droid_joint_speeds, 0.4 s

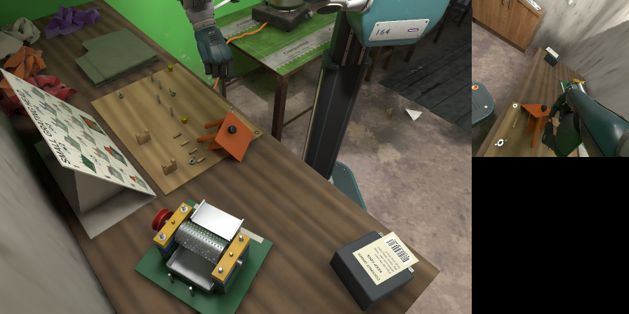R joints 135 39 85 129 71 87 -6, 91 -426 1000, 0 1 -100, 92 39 0, 4, tips 18 33 107, 18 58 108, 6 45 63, -10 43 56, -22 42 51. Torso joints 719. Base. Camera 837 -440 1556, -64 4 -77, 8 100 -2

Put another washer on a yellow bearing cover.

[-0.15, -0.55, 0.74, -0.19, 0.28, -0.20, 0.60, 1.00, 0.000, 0.000, 0.000, 0.000, 0.000, 0.000, 0.000, 0.000, 0.000, 0.000, 0.000, 0.000, 0.000, 0.000, 0.000, 0.000, 0.000, 0.000, 0.000]
